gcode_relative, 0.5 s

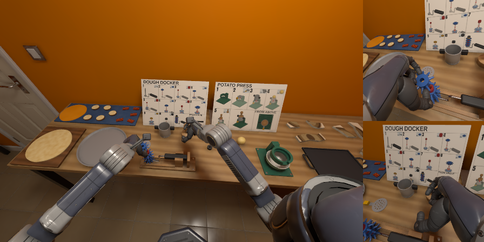R 525 -114 169, 22 57 -79, 93 -36 0, 26, tips 16 18 107, 16 76 108, 6 43 74, -10 40 66, -21 39 60. L 498 79 146, 17 -35 -92, -95 -32 -5, 23, tips 17 -21 106, 17 -73 108, 6 -45 66, -10 -42 58, -21 -41 53. Base. Head -12 46. Camera 113 -17 695, 68 -15 -72, -21 -98 0

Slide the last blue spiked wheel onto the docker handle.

T1 G91 G1 X0.0 Y0.0 Z0.0 A0.0 B0.0 C0.0 S26.7
T2 G91 G1 X2.9 Y-8.6 Z-5.9 A0.0 B0.0 C0.0 S8.3
